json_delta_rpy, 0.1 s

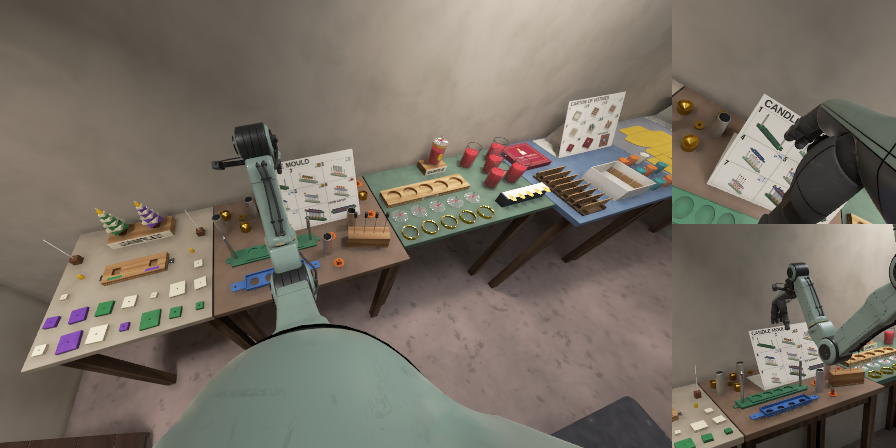R 711 101 340, 0 0 -100, 100 0 0, 115, tips 19 -13 148, 27 125 149, 5 126 150, -16 126 145. Base. Camera 109 -10 860, 62 -11 -78, -17 -99 0

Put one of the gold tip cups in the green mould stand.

{"base": {"forward": 25.2, "left": -0.5, "turn_left": -2.7}}
